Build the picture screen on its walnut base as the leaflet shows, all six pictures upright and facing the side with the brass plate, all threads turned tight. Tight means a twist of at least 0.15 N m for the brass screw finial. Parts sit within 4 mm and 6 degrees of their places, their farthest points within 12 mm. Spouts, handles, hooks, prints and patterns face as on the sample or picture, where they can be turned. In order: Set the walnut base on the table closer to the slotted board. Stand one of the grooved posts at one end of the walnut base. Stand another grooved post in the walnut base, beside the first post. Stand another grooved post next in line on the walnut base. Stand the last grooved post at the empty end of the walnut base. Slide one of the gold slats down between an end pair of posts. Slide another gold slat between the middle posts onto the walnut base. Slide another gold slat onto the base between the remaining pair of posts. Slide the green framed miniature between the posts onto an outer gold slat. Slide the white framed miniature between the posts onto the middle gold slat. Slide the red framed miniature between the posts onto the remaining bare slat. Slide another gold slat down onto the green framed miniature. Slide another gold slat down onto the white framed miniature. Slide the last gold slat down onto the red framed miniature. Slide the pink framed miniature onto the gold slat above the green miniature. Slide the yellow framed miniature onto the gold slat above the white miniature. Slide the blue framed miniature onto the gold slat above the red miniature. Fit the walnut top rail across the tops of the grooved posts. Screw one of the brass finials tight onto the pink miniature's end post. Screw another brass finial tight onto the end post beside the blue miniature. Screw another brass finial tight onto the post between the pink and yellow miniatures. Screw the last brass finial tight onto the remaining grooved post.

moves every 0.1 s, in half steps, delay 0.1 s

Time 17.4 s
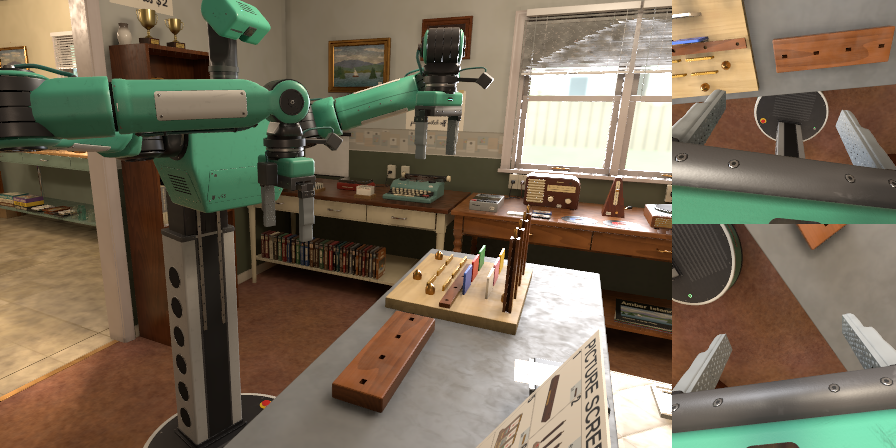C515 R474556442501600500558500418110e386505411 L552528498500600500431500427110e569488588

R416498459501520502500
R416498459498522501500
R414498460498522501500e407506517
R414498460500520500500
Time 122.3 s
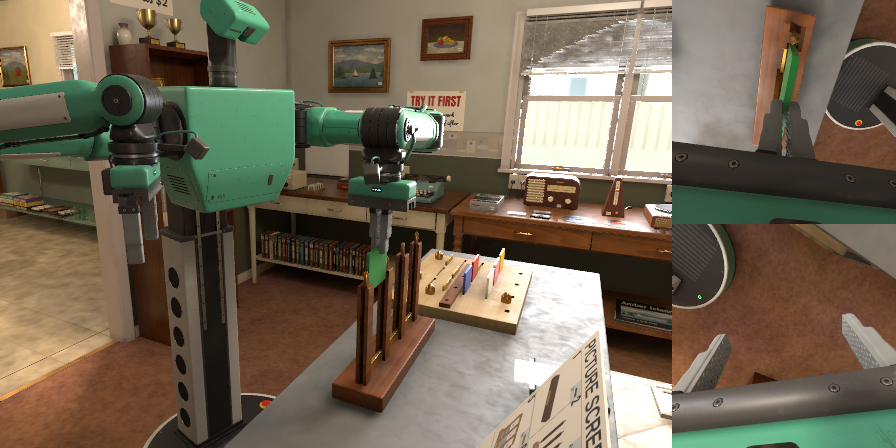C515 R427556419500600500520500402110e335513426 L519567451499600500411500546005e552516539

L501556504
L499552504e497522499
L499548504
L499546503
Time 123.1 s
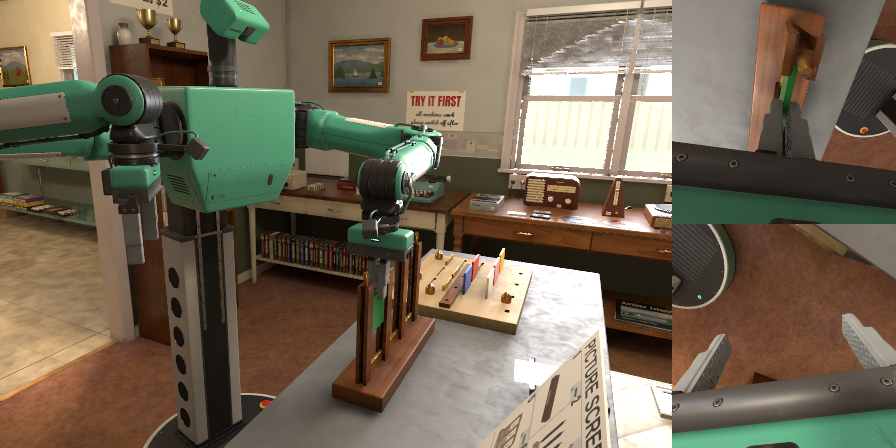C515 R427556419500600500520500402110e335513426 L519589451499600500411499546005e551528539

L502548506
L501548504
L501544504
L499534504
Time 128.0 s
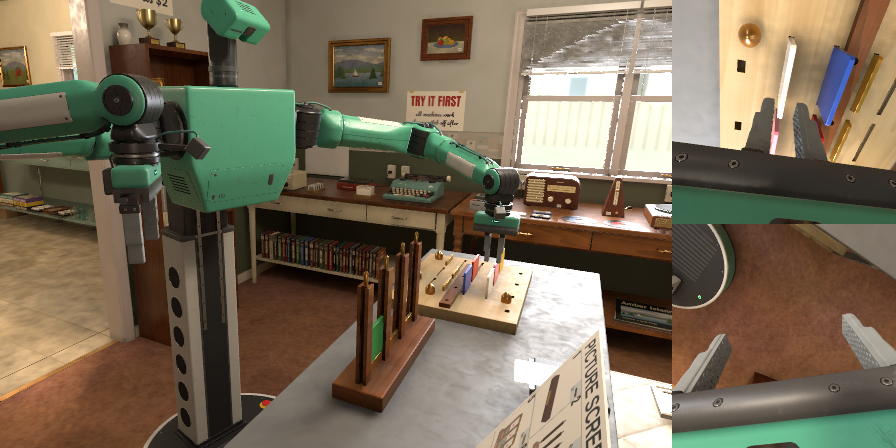C515 R428556419500600500520500402110e335513426 L606603546499600499411499546020e569529631

L498498501
L497498499
hold
L497498499
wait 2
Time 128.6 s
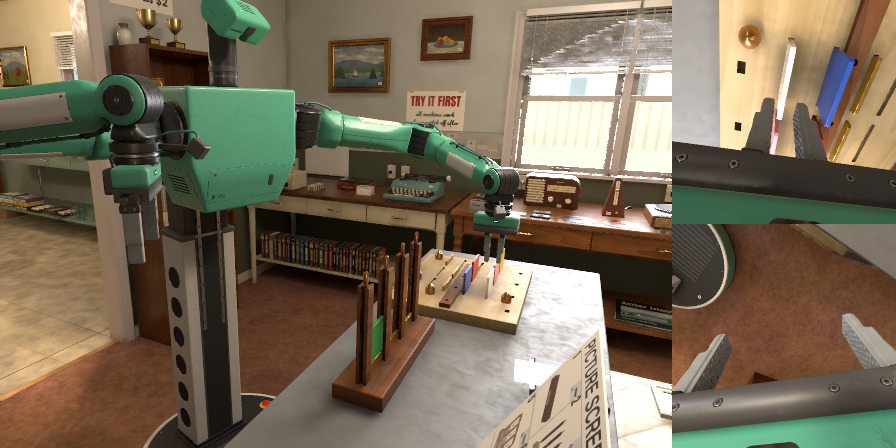C515 R428556419500600500520500402110e335513426 L606603546499600499411499546020e569529630

L498514501e502498493
L498530501
L498534501
L498530501
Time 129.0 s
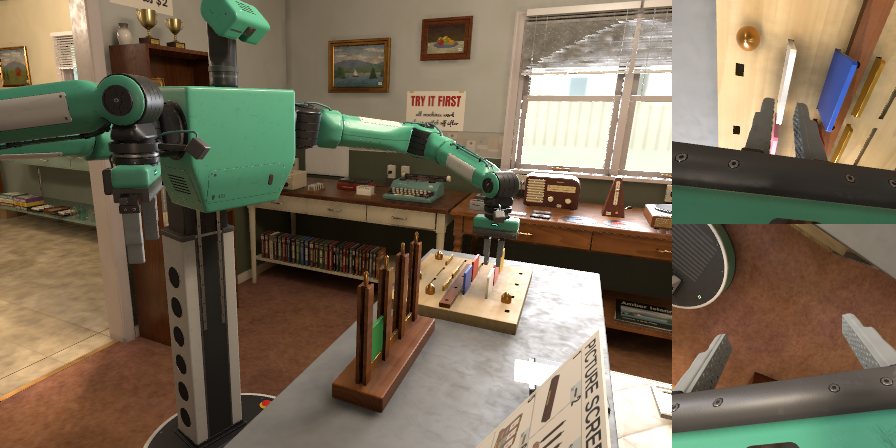C515 R428556419500600500520500402110e335513426 L606607546499600499411499546020e569530629

L498524501
L499520503
L499510503
hold
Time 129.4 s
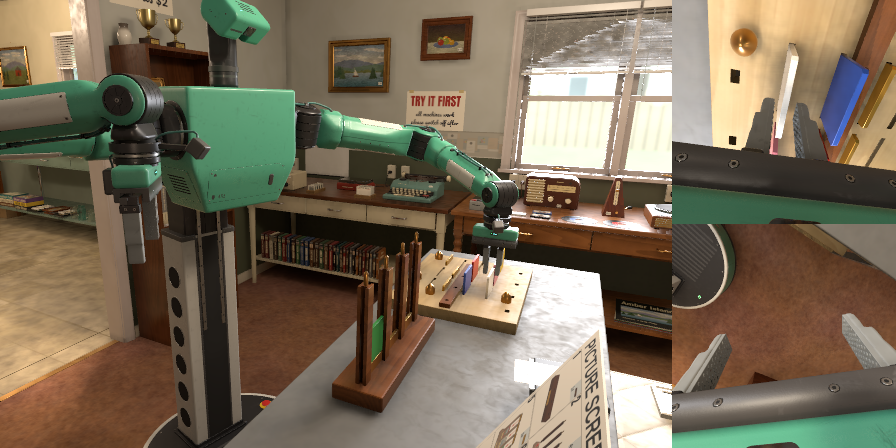C515 R428556419500600500520500402110e335513426 L606612546499600499411499546020e569532628

L498498501
L498498501500500500480
hold
hold
hold
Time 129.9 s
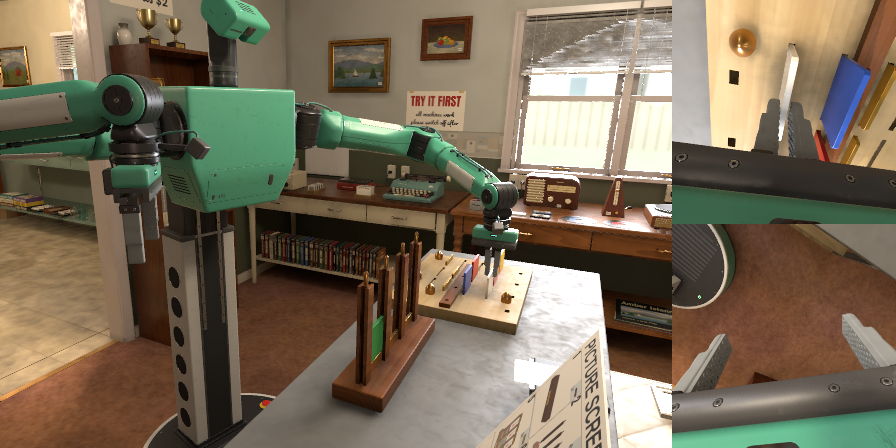C515 R428556419500600500520500402110e335513426 L606613546499600499411499546005e569532628

hold
hold
L498480501
L495460497
L481448485
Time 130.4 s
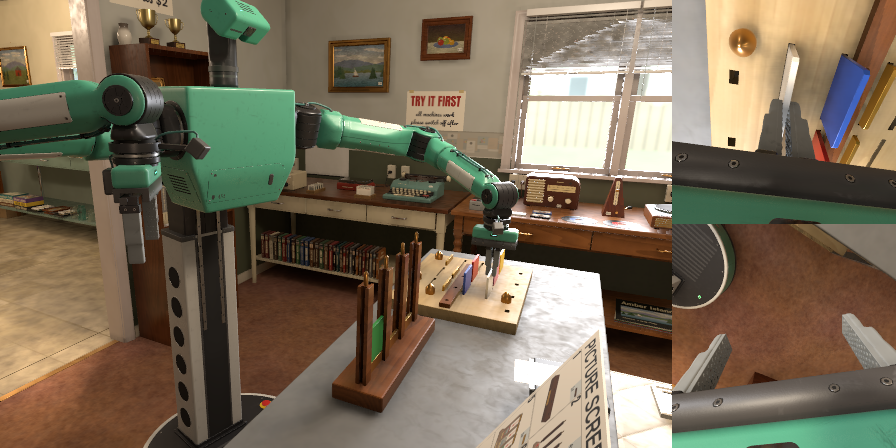C515 R428556419500600500520500402110e335513426 L606612546499600499411499546005e569532628

L465446467
L448440449
L437434440e511480463
L434430437
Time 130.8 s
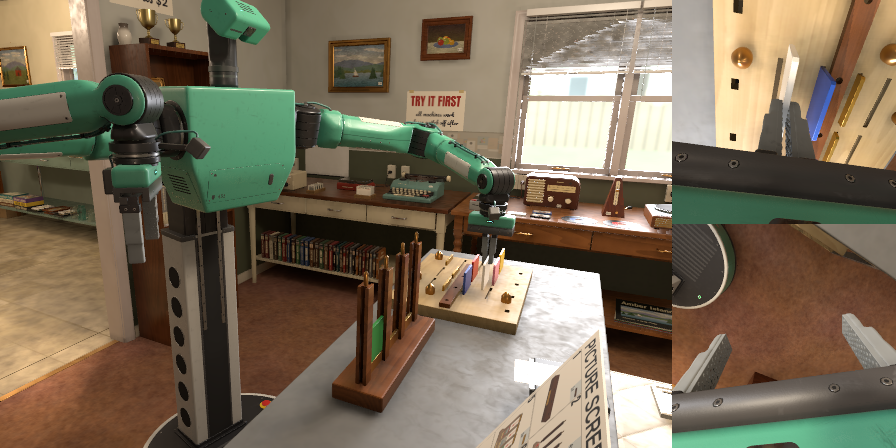C515 R428556419500600500520500402110e335513426 L597599538499600499411499546005e571527625

L432430435
L432430437
L432430437
L432430435e509476443
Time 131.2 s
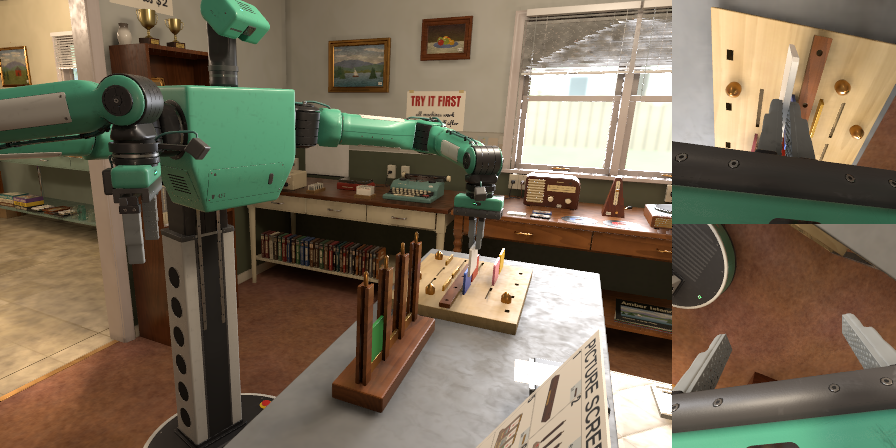C515 R428556419500600500520500402110e335513426 L585586526499600499411499546005e572525619

L432432435e508474432
L432430437e506474431
L432430437e503476430
L434430437e500474425
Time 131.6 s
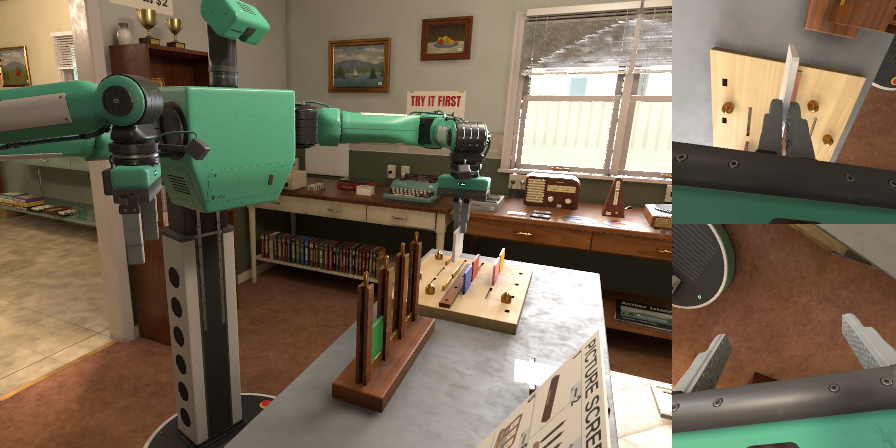C515 R428556419500600500520500402110e335513426 L569570510499600500411499546005e574518602

L432434437e496474421
L432434435e492468421
Re506500498 L429442434
L426458431
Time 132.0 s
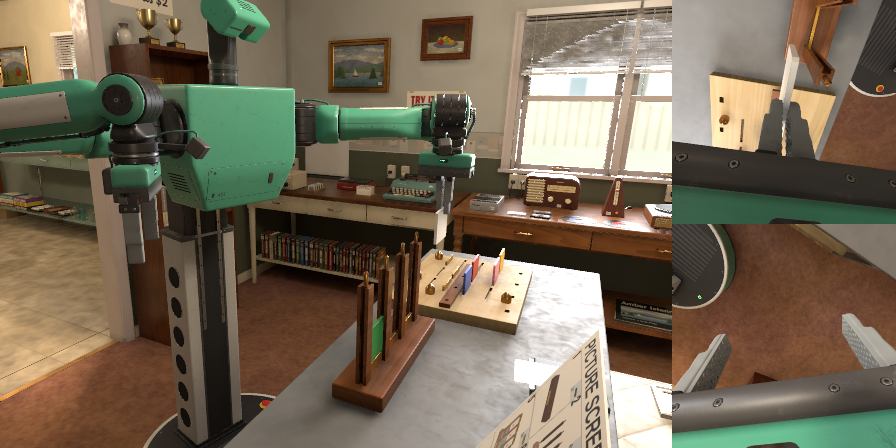C515 R428556419500600500520500402110e335513426 L557557498499600500411499546005e573513590

L422474426
L424494432
L432496437
L445502450
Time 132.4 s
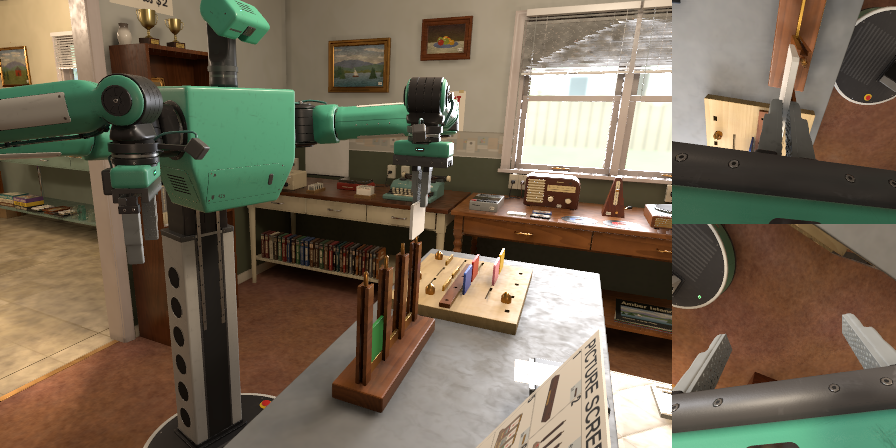C515 R427556419500600500520500402110e335513426 L541552483499600500411499546005e569509571

L456506461
L471508475
L481508485
L490506495
